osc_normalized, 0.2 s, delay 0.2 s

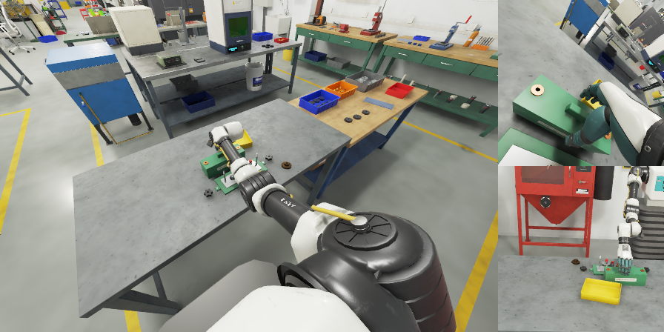R 671 -318 91, 0 0 -100, 100 1 0, 88, tips 15 -4 124, 21 97 125, 4 100 125, -12 99 122, -28 98 106. Base. Head -36 47. Camera 57 -50 708, 55 -39 -74, -58 -81 0

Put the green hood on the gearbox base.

[-0.003, -0.002, -0.011, 0.000, 0.000, 0.000, -0.79, 0.000, 0.000, 0.000, 0.000, 0.000, 0.000, 0.000, 0.000, 0.000, 0.000, 0.000, 0.000, 0.000, 0.000, 0.000, 0.000, 0.000, 0.000, 0.000, 0.000]
